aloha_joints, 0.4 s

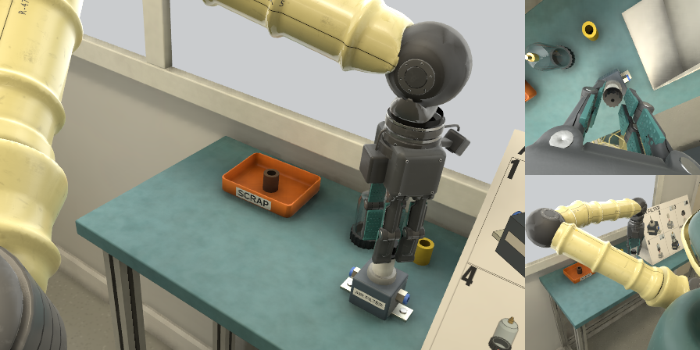R joints 115 -7 -92 130 68 -78 142, 330 -615 911, 0 0 -100, -99 -13 0, 34. Torso joints 460. Camera -217 -425 1353, 84 -4 -54, -2 -100 5
[2.003, -0.128, -1.601, 2.268, 1.182, -1.364, 2.475, 0.30, 0.460]

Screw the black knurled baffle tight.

[2.148, -0.124, -1.505, 2.267, 1.103, -1.227, 1.663, 0.31, 0.459]
